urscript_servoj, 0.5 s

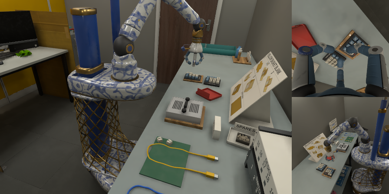R joints -61 32 -23 100 16 51 -67, 404 323 131, 0 1 -100, -14 99 1, 33, tips 0 -25 133, 21 12 133, -21 12 133. Torso joints 548. Base. Camera 493 -889 521, -28 83 -48, 94 33 2
servoj([-1.0562, 0.5510, -0.4017, 1.7504, 0.2741, 0.8881, -1.1768])
rq_move(195)
set_thumb([0.000, -0.025, 0.133])
set_index([0.021, 0.012, 0.133])
set_middle([-0.021, 0.012, 0.133])
set_torso([0.548])
set_base([0.000, 0.000, 0.0000])

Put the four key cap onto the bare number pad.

servoj([-0.9703, 0.3430, -0.5669, 2.1153, 0.2702, 0.7524, -1.1907])
set_thumb([0.000, -0.025, 0.134])
set_index([0.021, 0.012, 0.132])
set_torso([0.549])
